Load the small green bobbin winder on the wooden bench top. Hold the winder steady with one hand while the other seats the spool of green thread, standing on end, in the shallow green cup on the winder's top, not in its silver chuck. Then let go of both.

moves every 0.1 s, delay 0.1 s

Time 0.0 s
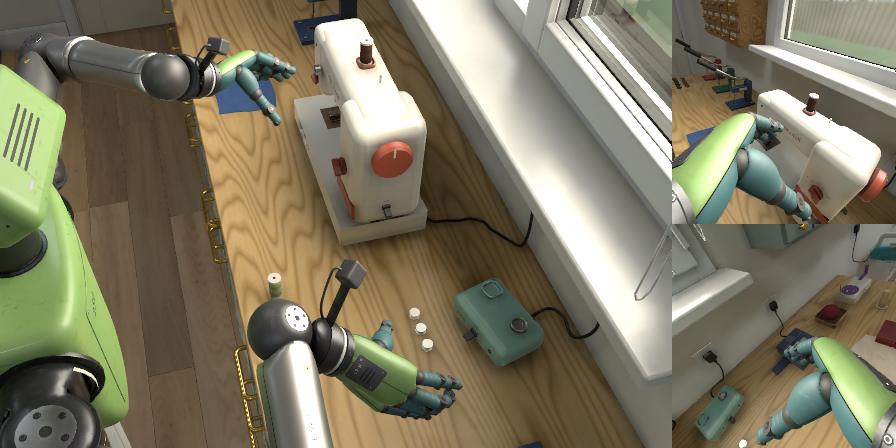C549 R524709378547565560570515430096t515488623i521606624m504606625r487607622l472604602e493692285 L474703504574567496484511402096t515512623i521394624m504394625r487393622l472396602e367701527

hold
Lm500502500
Li498500500m500519499r500511501l500502501
Li496500500m500544485r500542494l502524507
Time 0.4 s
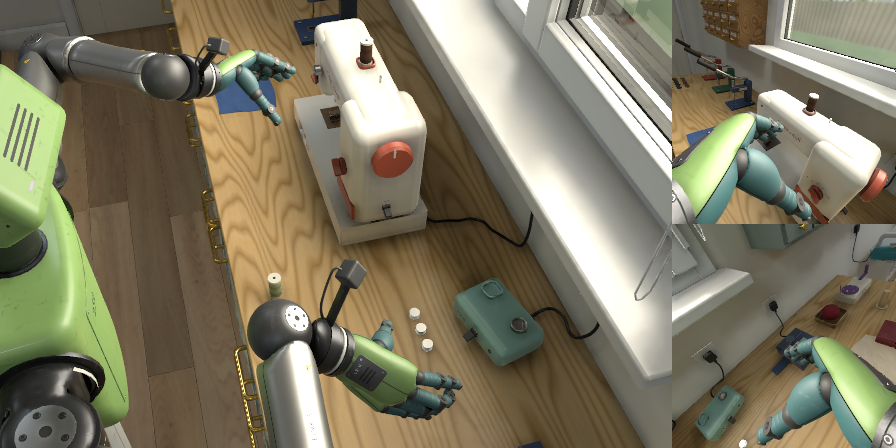C549 R524709378547565560570515430096t515488623i521606624m504606625r487607622l472604602e493692285 L474703504574567496484511402096t515512623i521394624m504395625r487393622l472396602e367701527

Li495500500m502556462r502564467l506554496
Lm502542456r503552448l507562468
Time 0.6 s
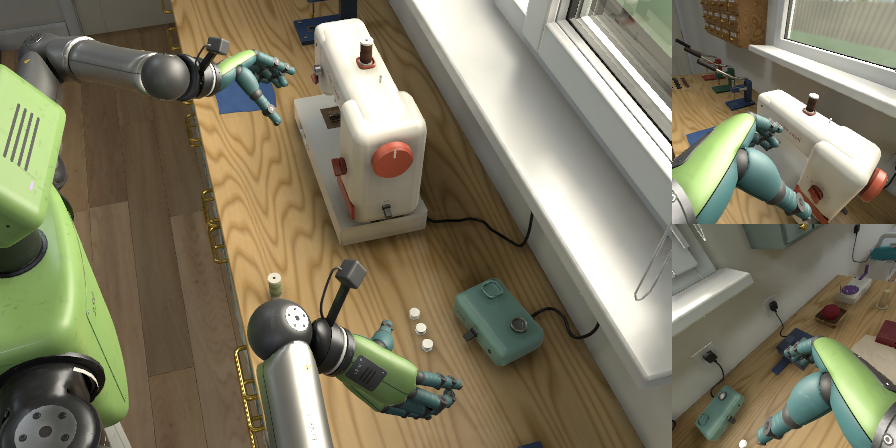C549 R524709378547565560570515430096t515488623i521606624m504606625r487607622l472604602e493692285 L474703504574567496484511402086t515512623i518395624m504426618r487421620l473410608e367701527

Li498500500m502519468r502525456l504539454
Ll502512462
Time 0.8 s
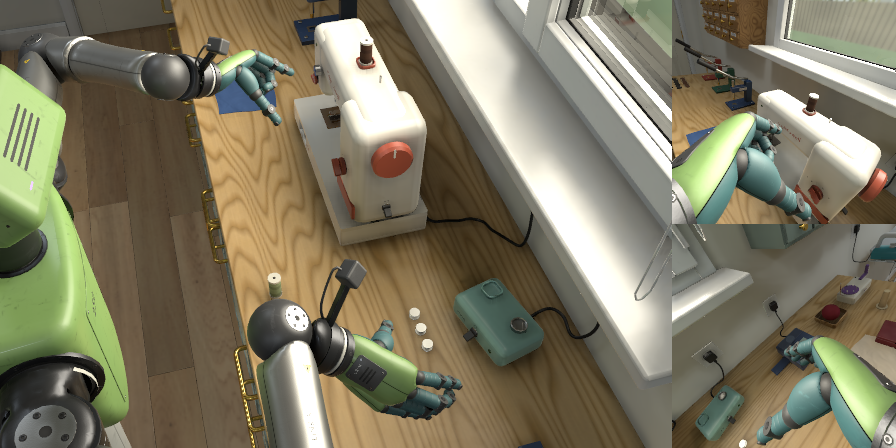C549 R524709378547565560570515430096t515488623i521606624m504606625r487607622l472604602e493692285 L474703504574567496484511402072t515512623i516396624m506455586r490460582l478458588e367701527

Lm500501493
Lm500500495r500499495l501499494
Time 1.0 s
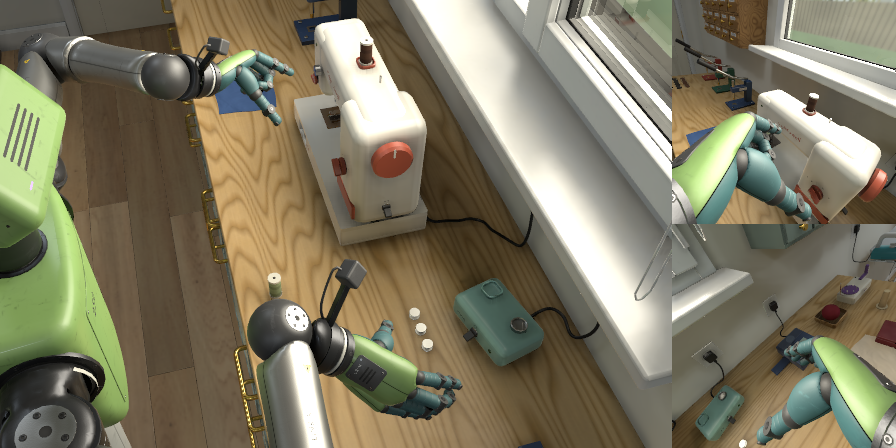C549 R524709378547565560570515430096t515488623i521606624m504606625r487607622l472604602e493692285 L474703504574567496484511402071t515512623i516395624m506457578r490461571l479461562e367701527

Rt500499499i500502499 Lr500500498l500500498
Rt500492497i500509496m500505498r500503499 Lr500500498
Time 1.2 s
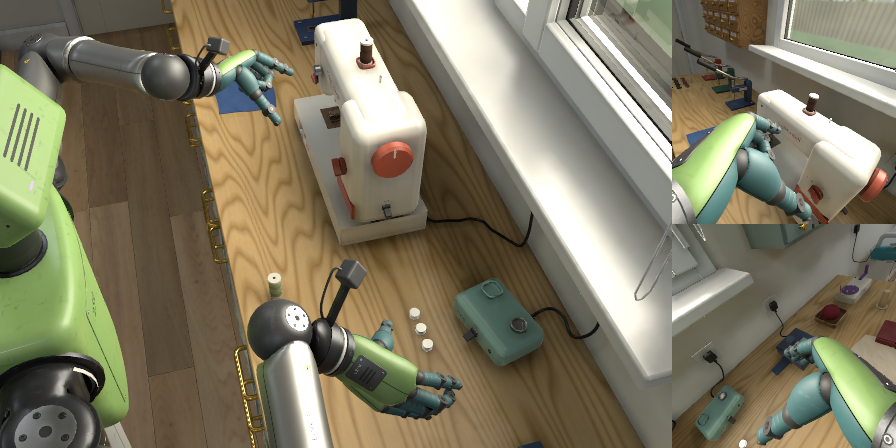C549 R524709378547565560570515430096t515488623i521606624m504606625r487607622l472604602e493692285 L474703504574567496484511402072t515512623i516395624m506456575r490460568l479461560e367701527

Rt498485492i500517490m500513493r500510495l499505497 Lr500500498
Rt499480487i500522484m500520486r500516490l499511492 Lr500500498
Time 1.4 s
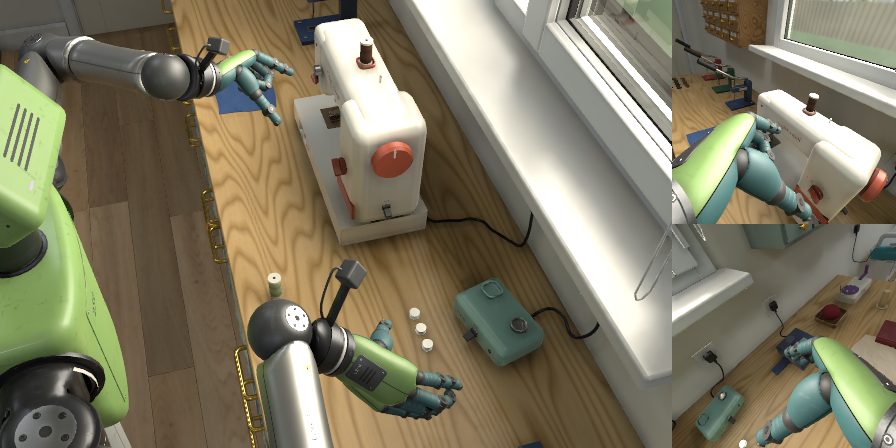C549 R524709378547565560570515430096t515484622i521608623m504609624r487608621l472604602e493692285 L474703504574567496484511402072t515512623i516395624m506456574r490460568l478461560e367701527

Rt501483486i500518486m500515488r500517488l498518484
Rt500490491i500511490m500510491r500511491l499514487 Lr500500499
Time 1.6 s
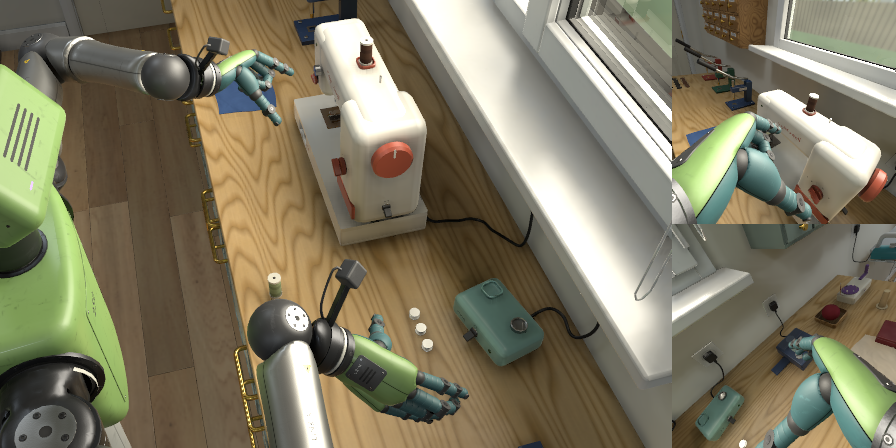C549 R524709378547565560570515430096t514468611i521625612m504624614r487621613l471615594e493692285 L474703504574567496484511402072t515512623i516395624m506456574r490460567l478461560e367701527

Rt501496495i500505495m500506495r500507493
Rr500506495l499505494
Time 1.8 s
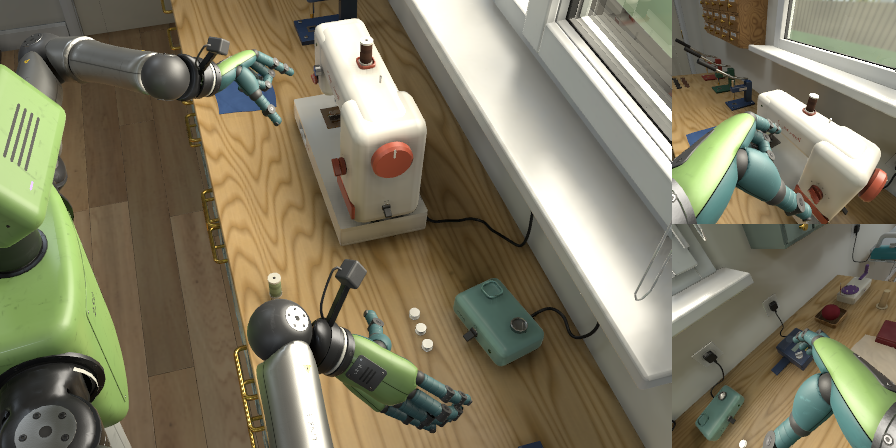C549 R524709378547565560570515430096t514464607i521630608m504628610r487627608l470622587e493692285 L474703504574567496484511402072t515512623i516395624m506456574r490460566l478461560e367701527

Ri500498501m500501500r500502498l500501499
R502502501500499500500t500505505i500490507m500493506r500492507l502493507 L501503499500501500500t500494501i499505501
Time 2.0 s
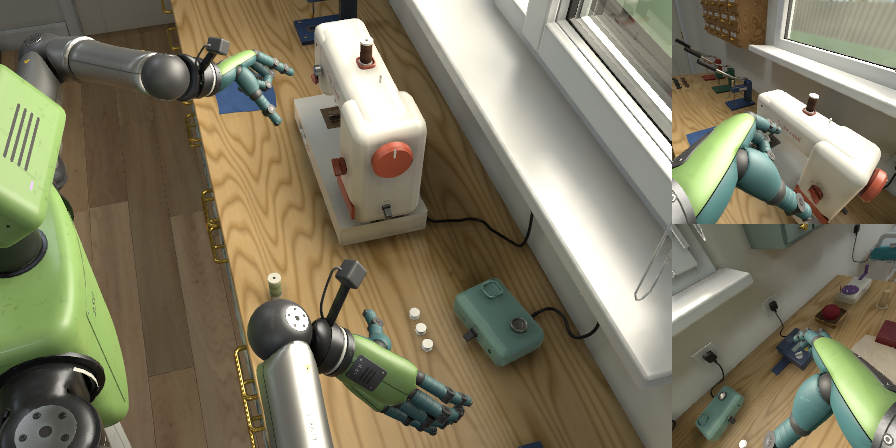C549 R524709378547565560570515430096t515464606i521630607m504630609r487629606l470624585e493692285 L474703504574567496484511402072t515512623i516395624m506456574r490460566l478461560e367701527

R505505503500497500500t500511510i500486511m500488510r500488510l502489511 L502509498500503500500t500489501i499511501
R510510506499494499500t500511509i500487510m500487510r500488509l502490510 L504517496499506500500t500489501i500512501
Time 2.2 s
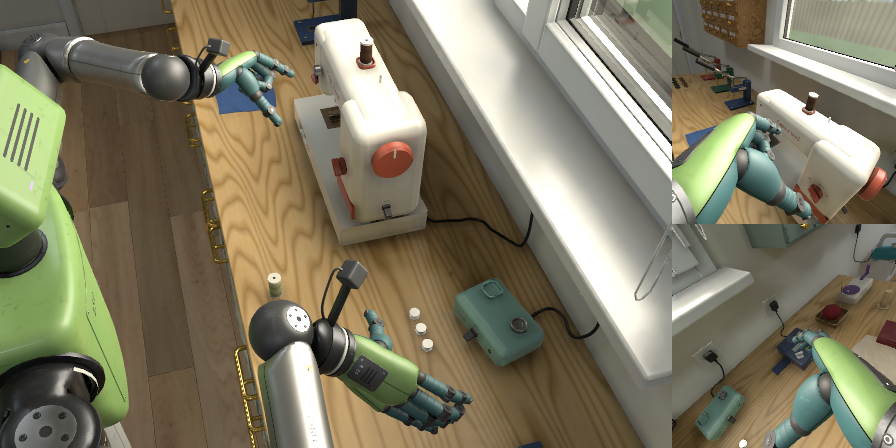C549 R525710378546565560570514431096t515466609i521625611m504626612r487625610l471620589e493692285 L474704504574567495483511402067t515509624i515398625m506456574r490460566l478461560e367701527

R515514509499491499500t500510507i500490507m500489508r500494504l500496504 L506524493498509500500t500487500i500513500
R520518512499488499500t500507503m500494503r500494503l500496503 L508533490498512500500t500487500i500512500
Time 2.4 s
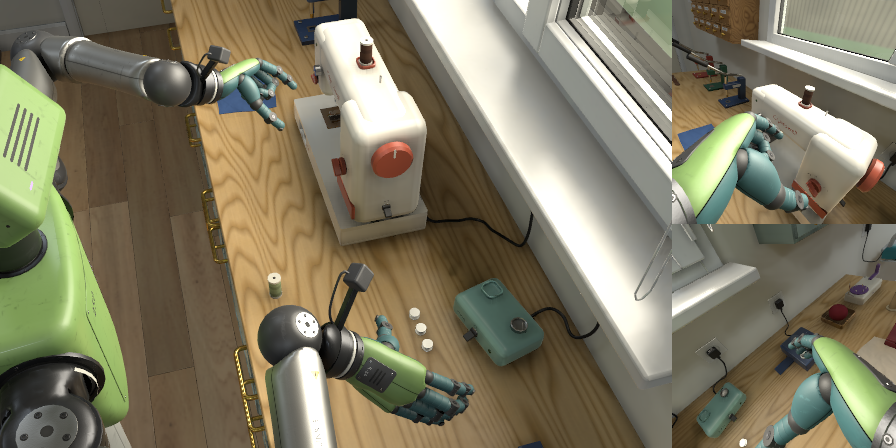C549 R528713380542566563575513436096t515475616i521615619m504616620r487617616l472613596e492694284 L476710502573567489476510403052t515500624i515408625m506456574r490460566l478461560e363698526

R525522514499486498500t500505502m500497501 L509541488498514500500t500493501i500507501l501500499
R529526516499484498500t500504502m500499500r500497502 L506545485497516500500t501479499i502521499m500500497r500499498l501500498
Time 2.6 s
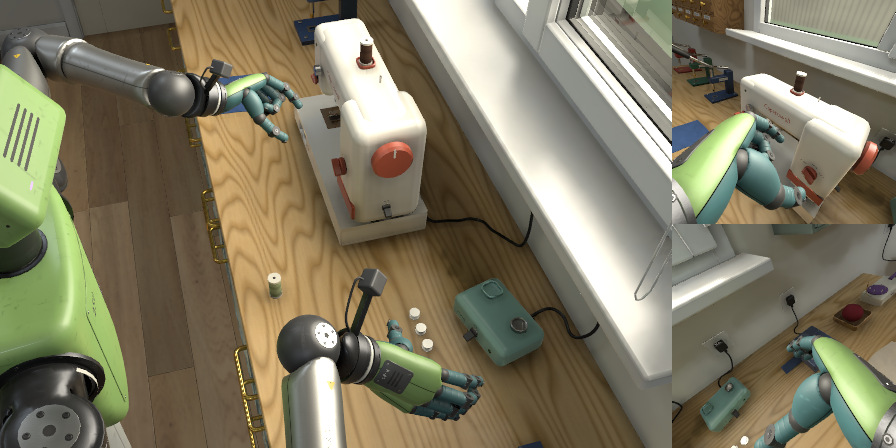C549 R532716383537566565580512442096t515478618i521612620m504613621r487615617l472612597e492695283 L477716500572567483469509405043t515493624i515414625m506456574r490460566l478461560e361697526

R531528518498483498500t500499500i500497501m500498501e498508498 L502547481497518500500t500496500i500504500m501500500r500499500l501500500
R531528519498482498500t500509503i500490504m500494502e501507502 L496547478498519501500t500484498i501516498m500500498r500499498l500500499
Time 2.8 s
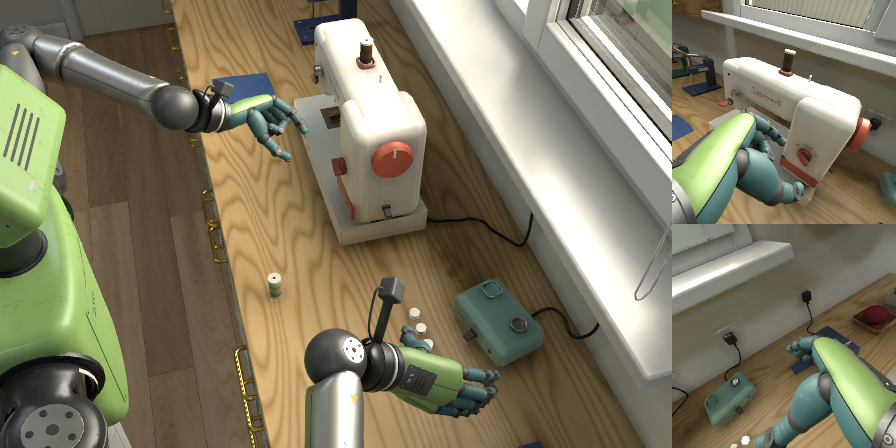C549 R540724388528566569589510455096t515481619i521612621m504613622r487613618l472610598e491698282 L478729494568566469454506411026t516482624i516426625m506456573r490460565l479461558e357694525

R530528519499482498500t500498499i500501500m500500501e503508505 L491545477498519501500t499508500i499491500m500500502r500500501l500500501
R531529519499482498500t500506502i500499500m500499500 L486543474497518501500
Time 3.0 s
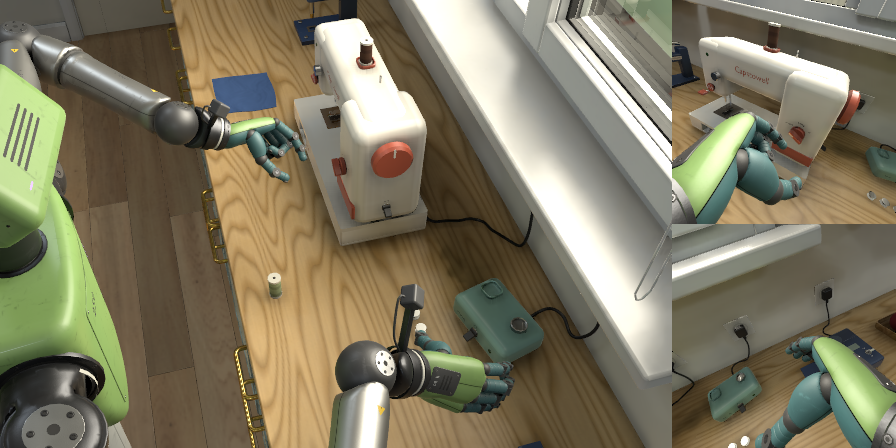C549 R544728391521567571593508464096t515484620i521607623m504610623r487613618l472610598e491699282 L477736490564567462445505417023t515480624i516428625m506456573r490459565l479461559e357693525

R532528519498482498500t500497499i500506497m500503499 L482540473497517501500
R531528520498482498500i500503499 L480538473498517501500t500504500
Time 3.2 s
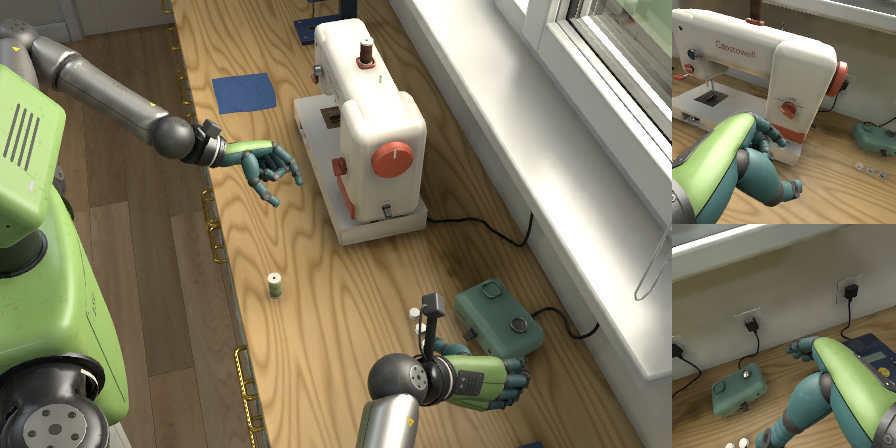C549 R552736396510568573598506480096t515485620i521609622m504611622r487613618l472610598e493702286 L472747482556566450432503427036t515489624i515418625m506456574r490460566l479461559e355692524

R531528520499482498500i500503499 L479537473498517501500
R531529520499482498500e515500525 L481533475498515500500i500499500
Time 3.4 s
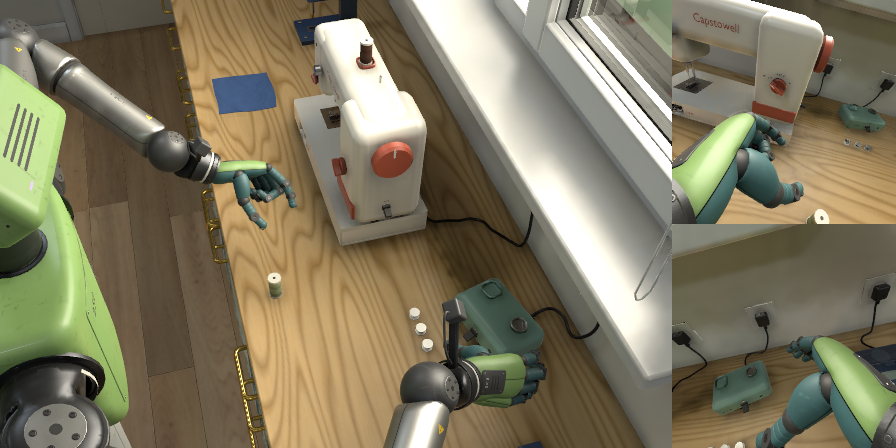C549 R557741400503568573599505491096t515482620i521612621m504612622r487613618l472610598e494703288 L469754478551565444425502434037t515490624i515417625m506456574r490460566l479461559e355692524

R531528520498483498500 L485527480499512500500
R529525519498484498500 L489519485499509501500
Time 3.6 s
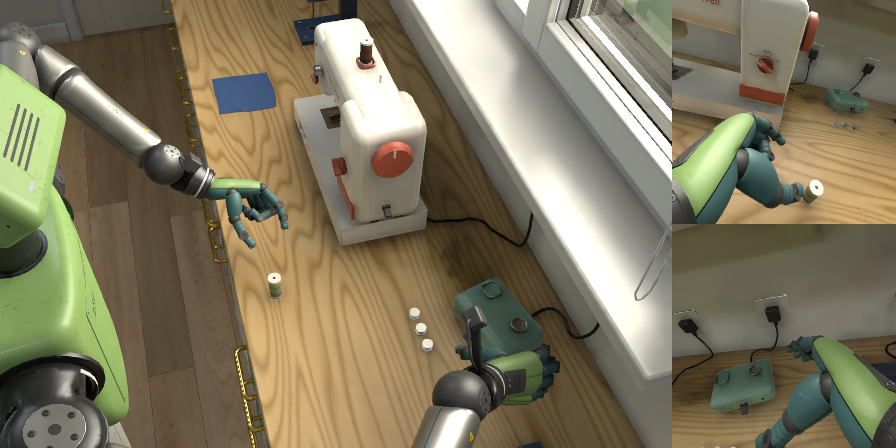C549 R563747404495569572600504504096t515482619i521612621m504612622r487613618l472610598e497703293 L465760472545564438419501442038t515490624i515417625m506456574r490460566l479461559e355694524

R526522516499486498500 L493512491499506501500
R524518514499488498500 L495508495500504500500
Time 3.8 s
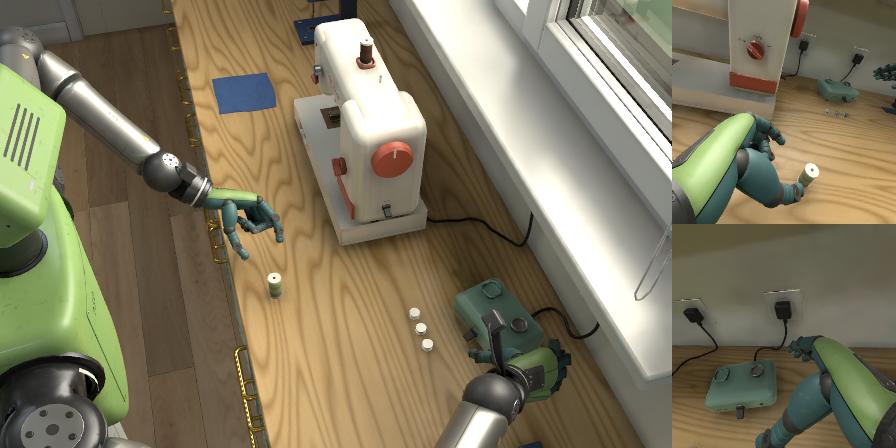C549 R569752408487570570599503516096t515482619i521612621m504612622r487613618l472610598e501702300 L462764469541564435415500447038t515490624i515417625m506456574r490460566l479461559e355696524

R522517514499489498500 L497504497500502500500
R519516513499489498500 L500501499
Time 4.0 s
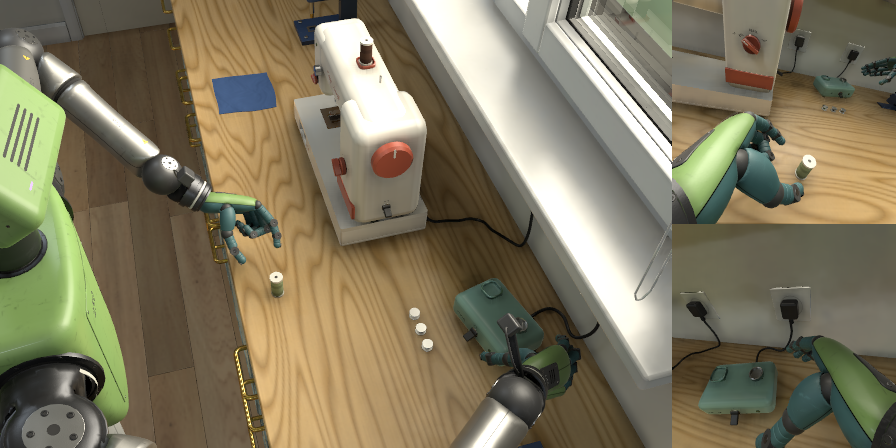C549 R575757411481571568597501526096t515482619i521612621m504612622r487613618l472610598e504708310 L461766468539564434414500449038t515490624i515417625m506456574r490460566l479461559e355697524

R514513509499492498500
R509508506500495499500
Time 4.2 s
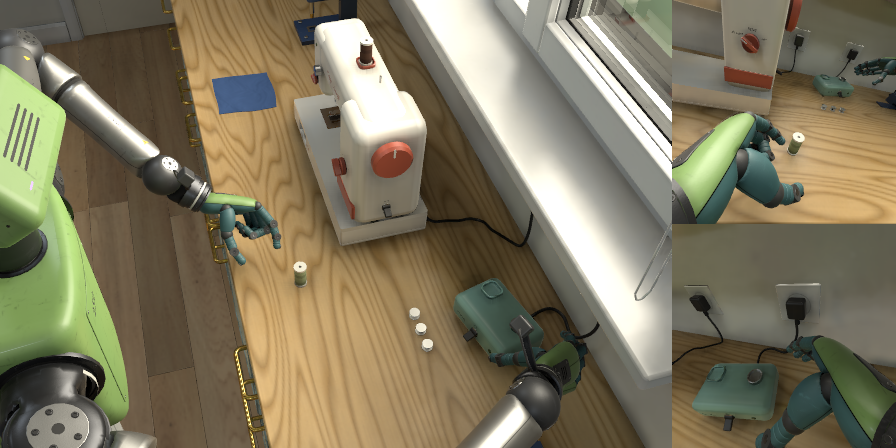C549 R578760413477572566595501532096t515482619i521612621m504612622r487613618l472610598e504713317 L461766468539564434414500449038t515490624i515417625m506456574r490460566l479461559e355697524

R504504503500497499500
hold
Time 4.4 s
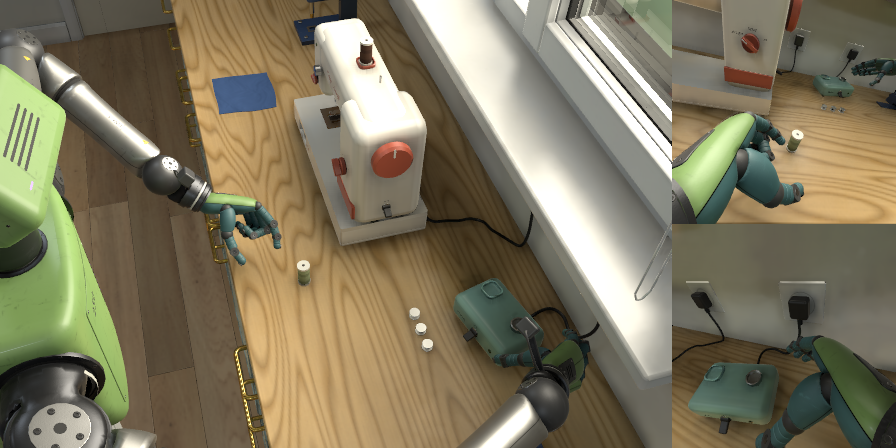C549 R579761414476571566594500534096t515482619i521612621m504612622r487613618l472610598e504714318 L461766468539564434414500449038t515490624i515417625m506456574r490460566l479461559e355697524

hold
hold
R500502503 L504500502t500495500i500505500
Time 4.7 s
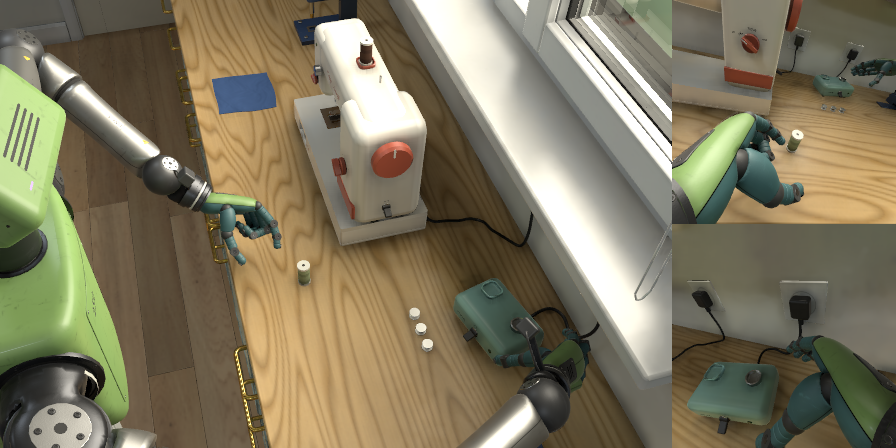C549 R579762414476572565594500535096t515482619i521612621m504612622r487613618l472610598e504714319 L461765468539564434414500449038t515490624i515417625m506456574r490460566l479461559e355697524

R500506508 L509501504
R499511513 L516501507i500505500
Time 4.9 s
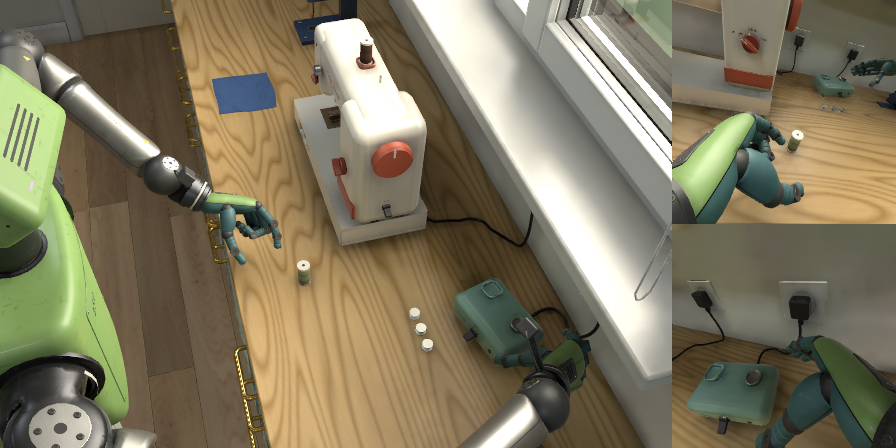C549 R579762414476572565594500535096t515482619i521612621m504612622r487613618l472610598e504715320 L462765469539564434414500449037t515489624i515418625m506456574r490460566l479461559e356697524

R498514516 L522501509t500501500i500501500
R497516518 L528503508t501491499i501509499m500500499r500500499l500500499
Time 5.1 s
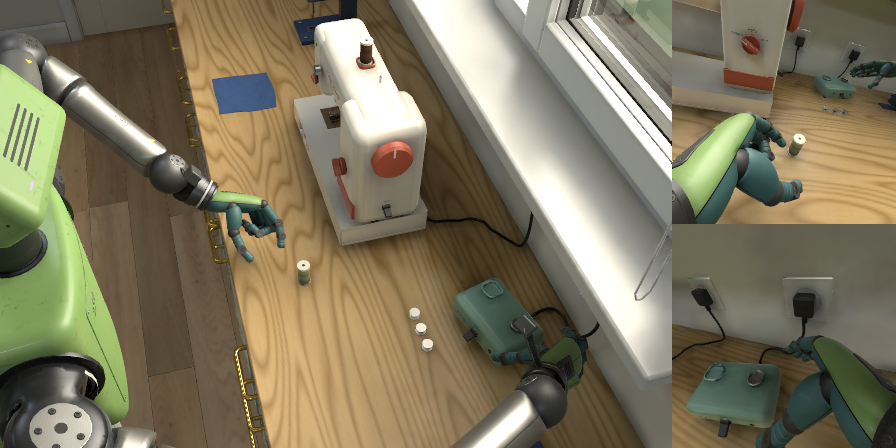C549 R579764417476572565594500535096t515482619i521612621m504612622r487613618l472611598e504716322 L465766470539564434414500449031t515486624i515421625m506456574r490460566l479461559e357700524

R497516517 L530507505t500499500i500501500m500500499r500500501l500500501
R496514513e500503512 L525511498t500494500i500506500r501500500l501500500
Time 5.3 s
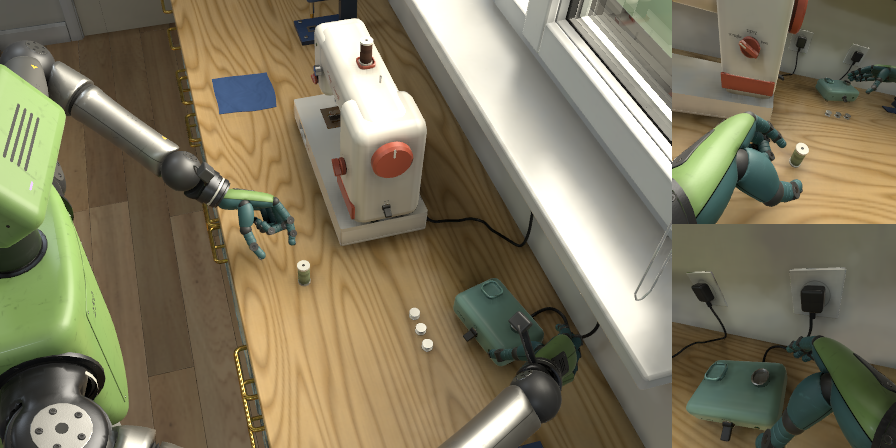C549 R578767421476572565594500535096t515482619i521612621m504612622r487613618l472611598e504718326 L471766472539564434414500449030t515485624i515423625m506456574r490460566l479461559e360705524

R496511510 L517513491t499502500i499497500m500500501r500500501l500500501
R497508508 L512513488t500501500i500498500m500500501
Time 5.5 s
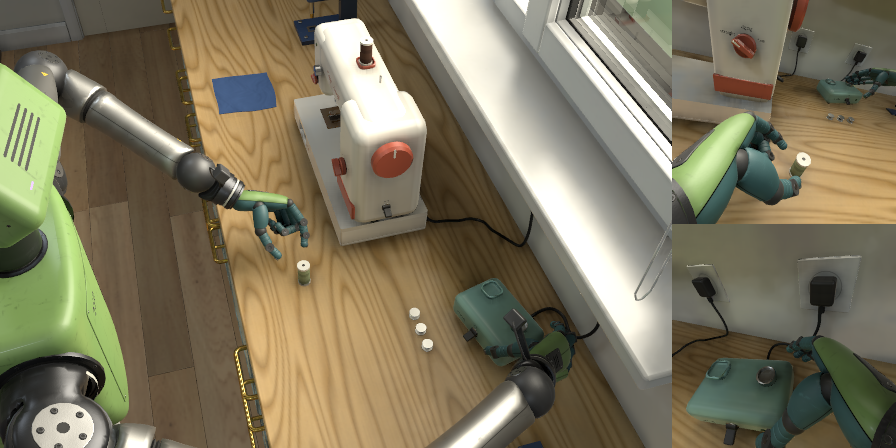C549 R577771424476572565594500535096t515482619i521612621m504612622r487613618l472610598e504719330 L478769471539564434414500449025t515481624i515426625m506456574r490460566l479461560e366713524

R498507506 L508512488
R499504503 L506510490
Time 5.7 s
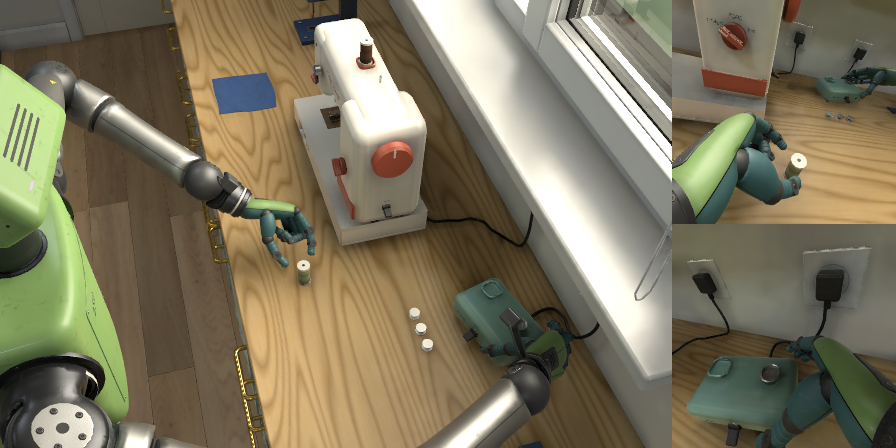C549 R577773426476572565594500535096t515482619i521612621m504612622r487613618l472610598e504720331 L480772468539564434414500449027t515482624i515424625m506456574r490460566l478461560e368717523

L504508492
L503504496
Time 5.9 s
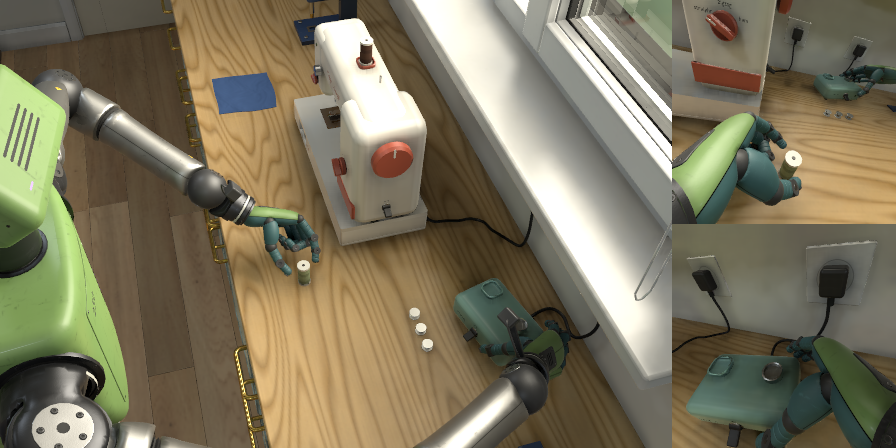C549 R577774427476572565594500535096t515482619i521612621m504612622r487613618l472610598e504720331 L481774467539564434414500449027t515483624i515424625m506456574r490460566l478461560e368719523

hold
L500500500
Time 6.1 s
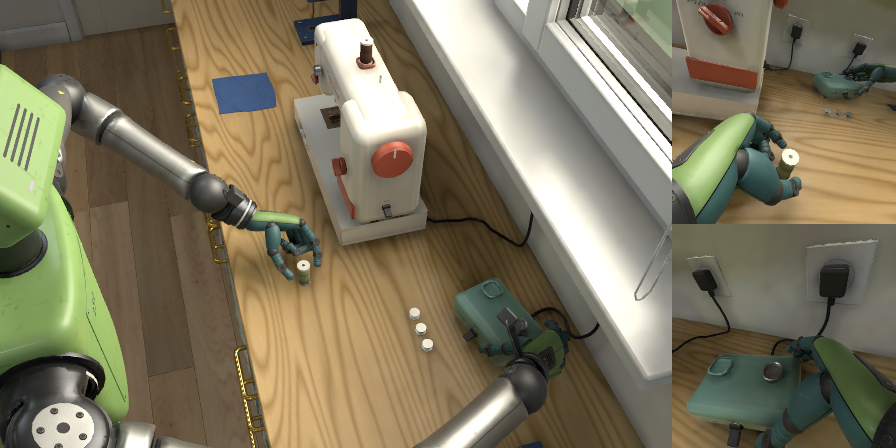C549 R577774427476572565594500535096t515482619i521612621m504612622r487613618l472610598e504720331 L482775466539564434414500449028t515483624i515424625m506456575r490460566l478461560e369720522

hold
Rt500502502i500497502m500498502r500497502l500497503 Lt500497500i500502500
Rt500507504i500492504m500492503r500492504l500492506 Lt500495500i500504500
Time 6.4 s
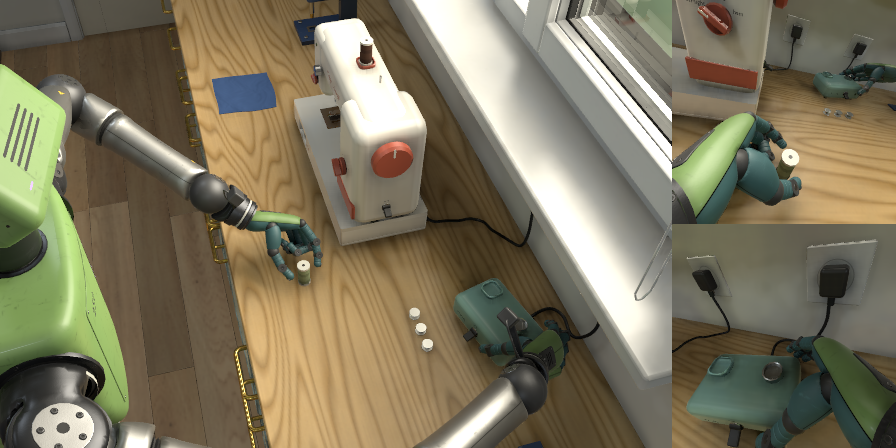C549 R577774427476572565594500535096t515482619i521612621m504612622r487613618l472610598e504720331 L482775466539564434414500449028t515483624i515424625m506456575r490460566l478461560e369720522

Rt500511504i500488504m500488503r500488503l501490507
Rt500504501i500497501m500498500r500493502l501494504 Lt500496500i500504500
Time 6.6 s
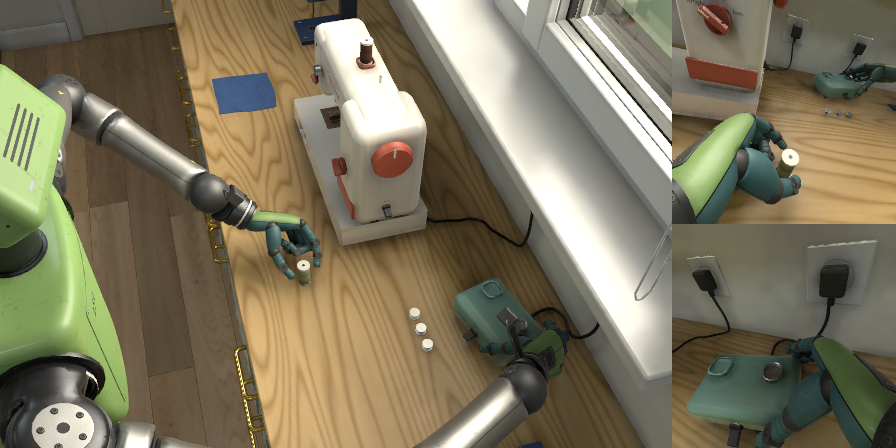C549 R577774427476572565594500535096t515484622i521608623m504608624r487608621l472606601e504720331 L482775466539564434414500449023t515480624i515426625m506456574r490460566l478461560e369720522

Rt500507502i500498501m500502500 Lt500496500i500504500
Rt500508502i500498501m500503500r500498500 Lt500496500
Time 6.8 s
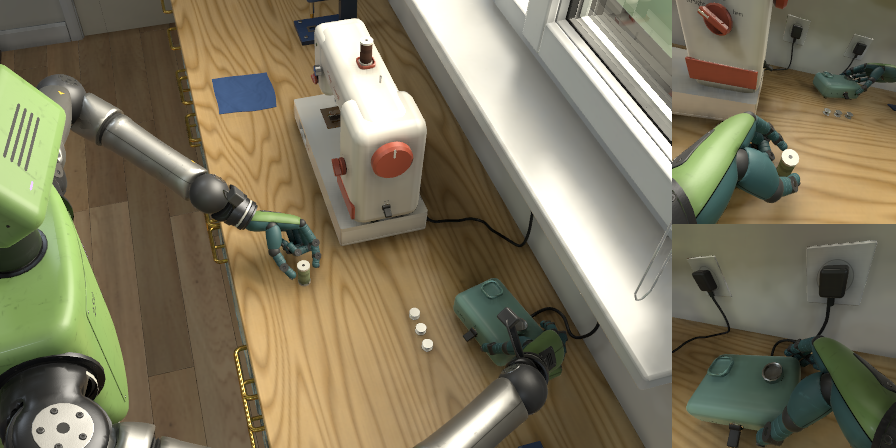C549 R577774427476572565594500535096t515486622i521606624m504605624r487604621l472602604e504720331 L482775466539564434414500449020t515478624i515428625m506456574r490460566l478461560e369720522

Rr500498500 Lt500496500i500504500
Ri499495502m500499500 Lt500496500i500504500
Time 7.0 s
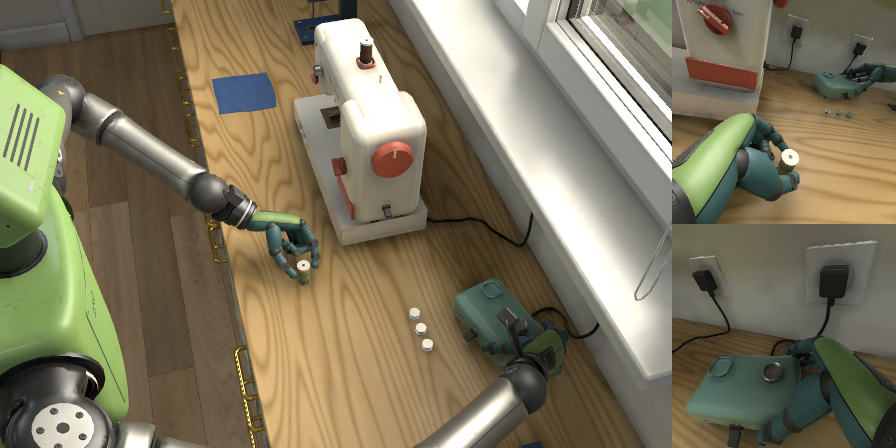C549 R577773427476572565594500535096t515488622i521607624m504607624r487604621l472601604e504720331 L482775466539564434414500449017t515475624i516430625m506456574r490460566l478461560e369720522

Rr500497501 Lt500496500
Rt500505501i499494502 Lt500496500i500504500
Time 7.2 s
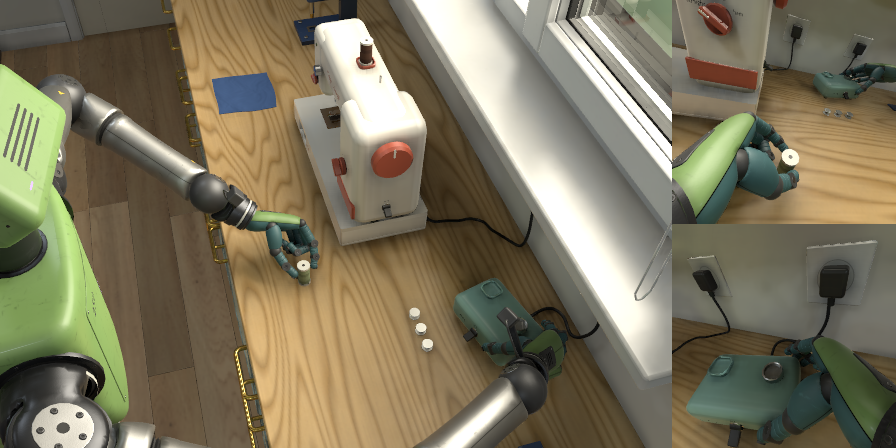C549 R577773427476572565594499535096t515488623i522609623m504606624r487604621l472601604e504720331 L482775466539564434414500449013t515472624i516433625m506456574r490460566l478461560e369720522

Ri499493502 Lt500496500i500504500
Lt500496500i500504500
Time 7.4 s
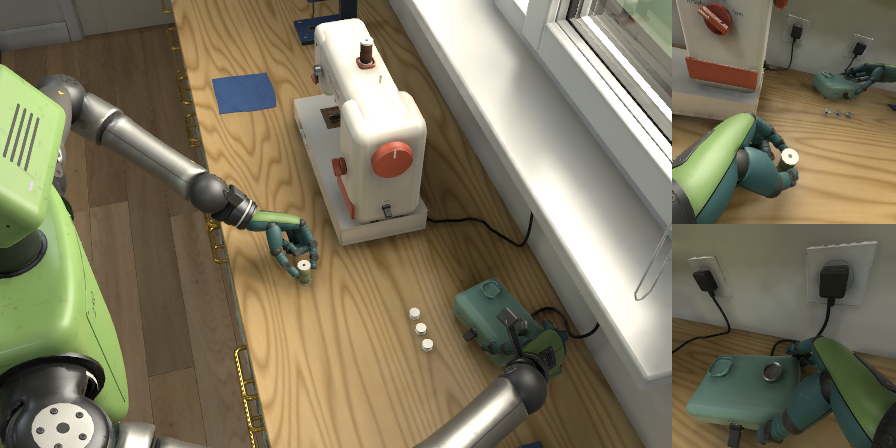C549 R577773427476572565594499535096t515489623i522608623m504606624r487604621l472601604e504720331 L482775466539564434414500449010t515471625i516434625m506456574r490460566l478461560e369720522

Lt500498499i500502499
Lt500494498i500506498m500500498r500500498l501500498
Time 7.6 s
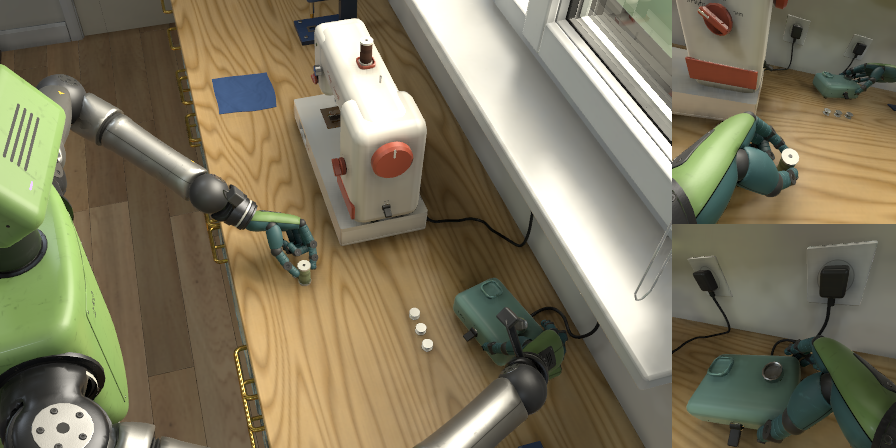C549 R577773427476572565594499535096t516489623i522607623m504606624r487604621l472601604e504720331 L482775466539564434414500449010t516470625i516435626m506456575r490460566l478461560e369720522

L500499500t500492498i501508498m500500497r500500497
L501495500t500492498i501507498l501500497
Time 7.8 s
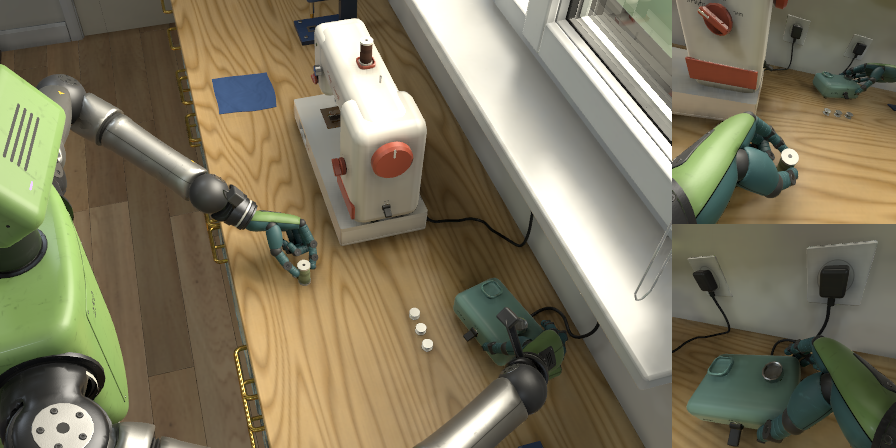C549 R577773427476572565594499535096t516489623i522607623m504606624r487604621l472601604e504720331 L482775466539564434414500449009t515470624i515435625m506456573r490460565l479461559e369720522

L503489499i501507498m500500497r500500497l501500497
L508481498t501492498m500500497r500500497e508491504
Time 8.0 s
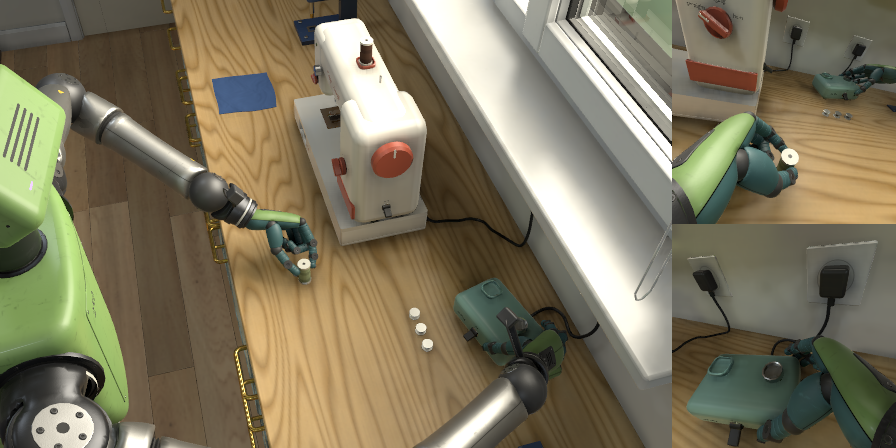C549 R577773427476572565594499535096t516489623i522607623m504606624r487604621l472601604e504720331 L482772465539564434414500449009t515470624i516436625m506456571r490460563l479461557e369719523

Rt498503501r501497501 L515476498500499500500m500500497r500500497l501500498e513493504
L527475496500497500500m500500497r500500497l500500498e522502502
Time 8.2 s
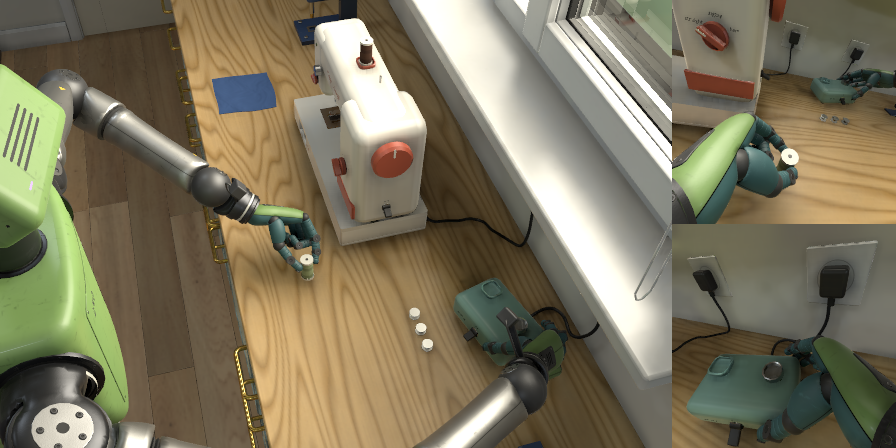C549 R577773427476572565594499535096t516489623i522607623m504606624r487604621l472601604e504720331 L485767465540564434414500448009t515470624i516436625m506456569r490460561l479461556e372717524

L537477493500496500500
L544481491500495500500t500492498m500500497r500499497l500500498
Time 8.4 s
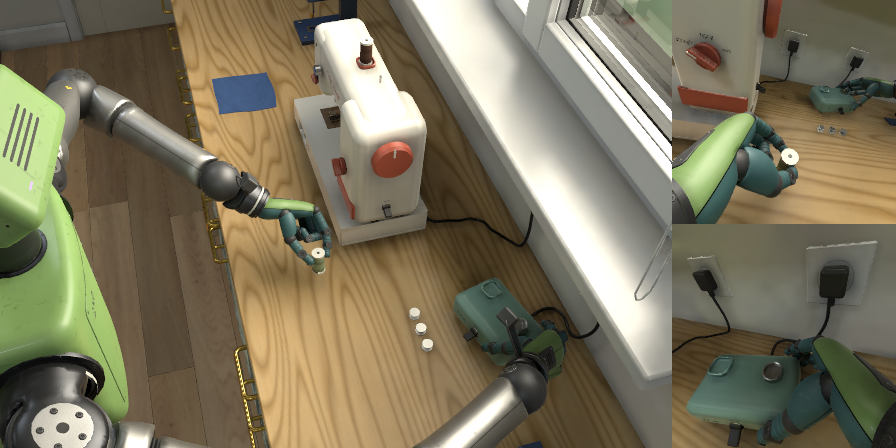C549 R577773427476572565594500535096t515487622i521607624m504606624r487604622l472601604e504720331 L491763464541564435415500447009t515470624i516436625m506456568r490460560l479461555e375718524

L547486491500494500500
Rt500507502i499496501r501498500 L551488491500494500500m500500497r500499498l500499498
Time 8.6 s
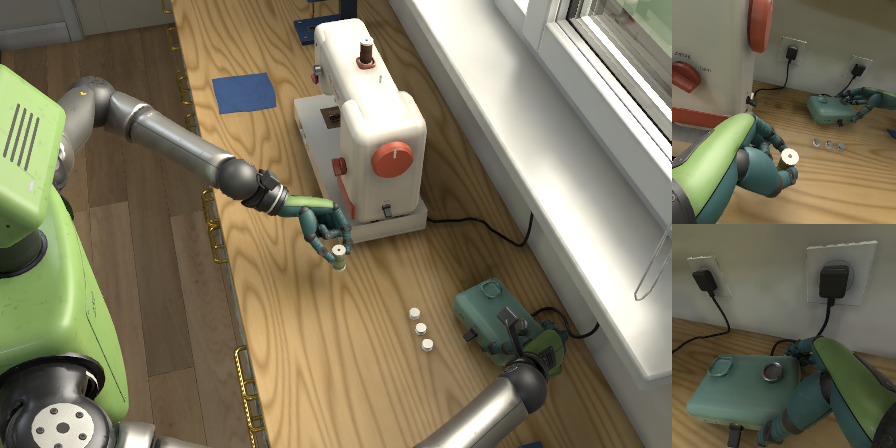C549 R577773427476572565594500535096t514487622i521606624m504606624r487604622l472601604e504720331 L504759462544564437418500443009t515470624i515436625m506456566r490460558l479461553e389724521

L550490491500494500500e549515486
L551490490501494500500m500499498r500499498e549511483
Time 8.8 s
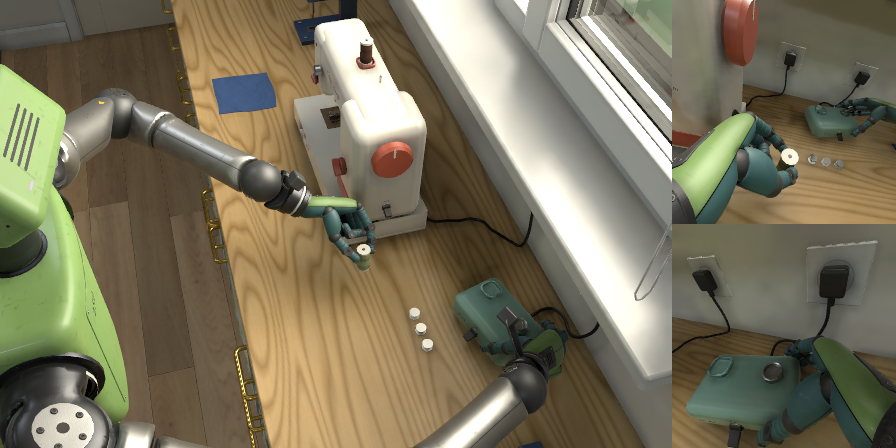C549 R577773427476572565594500535096t515487622i521606624m504606624r488604622l472601604e504720331 L512757460546564439420500440009t515470624i515436625m506456565r490459558l479460552e394727520

L550491490501494500500e548510480
L550491491500494500500m500499498r499499499l500499499e546507478
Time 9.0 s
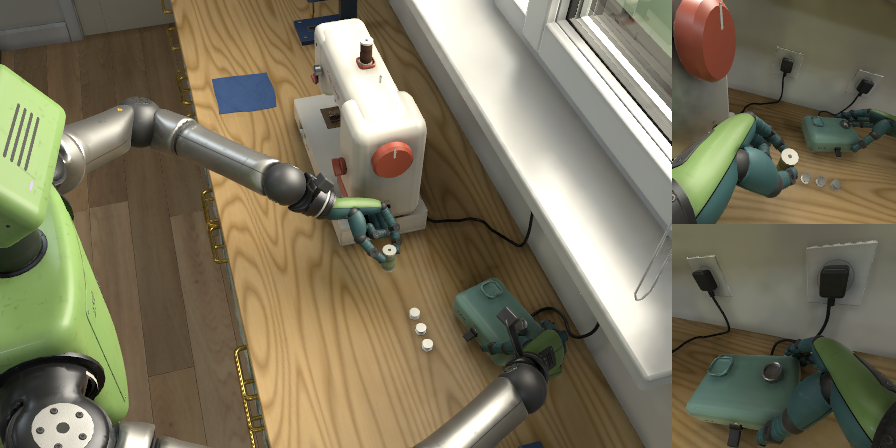C549 R577773427476572565594500535096t515487622i521606624m504606624r488604621l472601604e504720331 L526755457549565441423500436009t515470624i515436625m506455564r490459557l479460552e410730514

L550491492500494500500e545504476
L550491491501493500500e545501474
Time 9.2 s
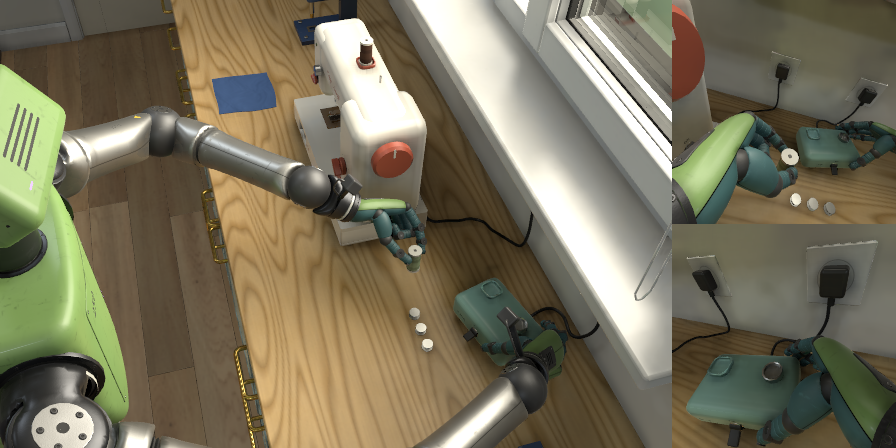C549 R577773427476572565594500535096t515487622i521606624m504606624r488604621l472601604e504720331 L534753456550565443425499434009t515470624i515436625m506455563r490458556l478459551e415730512

L550492490501493500500r500498499
L548496491500494500500
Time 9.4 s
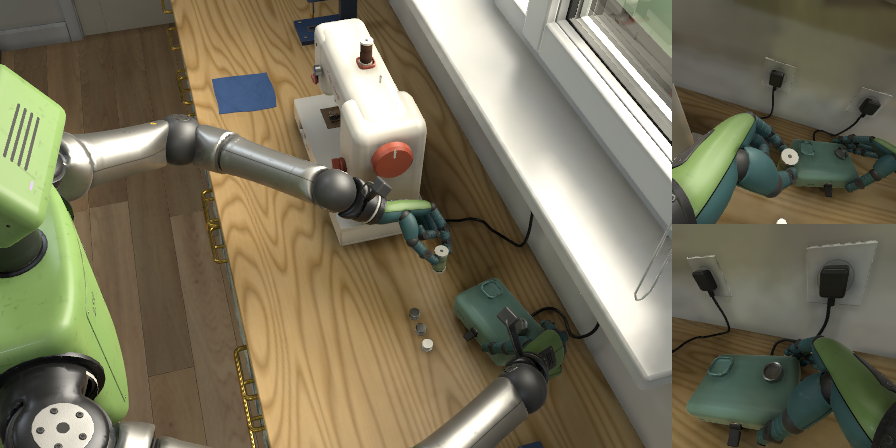C549 R577773427476572565594500535096t515487622i521606624m504606624r488604621l472601604e504720331 L545751454553565446429500430009t515470624i515436625m506455562r490458556l478459551e425731506

Ri498497501r501496501 L545500492500495500500
L538506494
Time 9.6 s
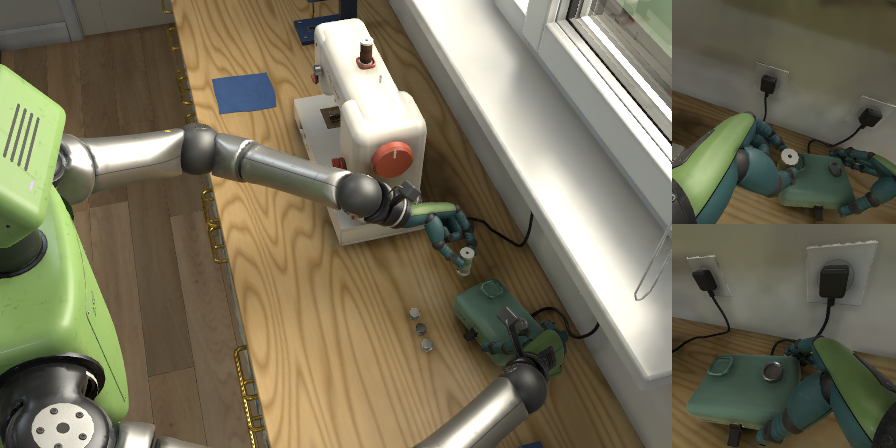C549 R577773427476572565594500535096t515487622i521606624m504606624r488604621l472601604e504720331 L556751452555565448431499427009t515470624i515436625m506455562r490457556l478459551e434730499

L530511495501498499500
L519513498e513499485
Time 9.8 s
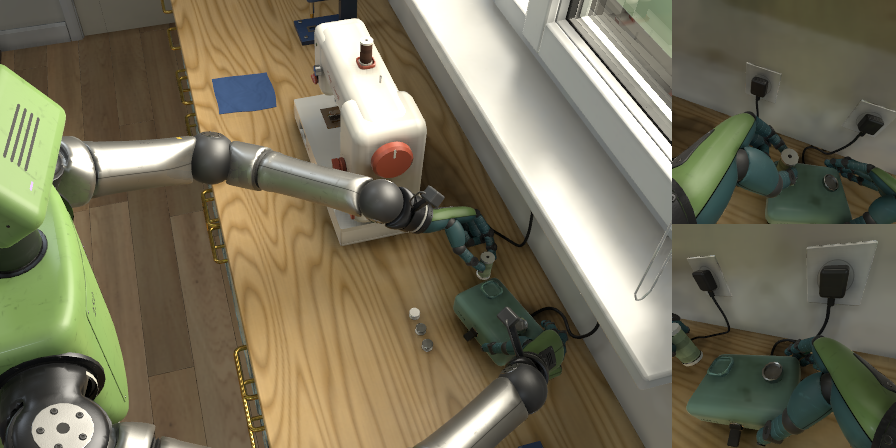C549 R577773427476572565594500535096t515487622i521606623m504606624r488604621l472601604e504720331 L564752451555566449432499426009t515470624i515436625m506455562r490457556l478459551e441730493

L511510499
L505505500
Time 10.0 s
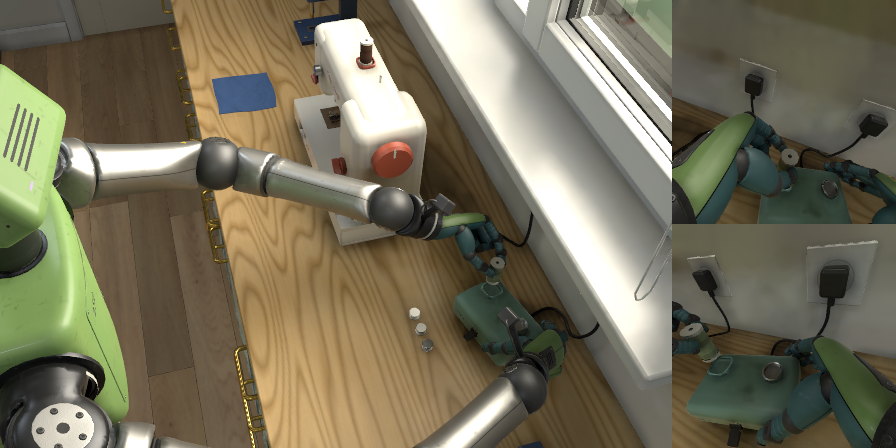C549 R577773427476572565594500535096t515487622i521606623m504606624r488604621l472601604e504720331 L567755450556566449433500426009t515470624i515436625m506455562r490457556l478459551e444729489

hold
L500501501
